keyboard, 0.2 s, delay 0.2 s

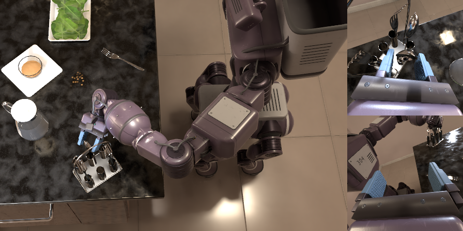R 12 1355 1145, 9 7 -99, -98 21 -7, 94. L -208 1480 530, -33 60 -73, -89 6 45, 47. Camera 2514, 5 91 40, 100 -6 0

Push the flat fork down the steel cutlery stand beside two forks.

L> d1 r5 w13 z6
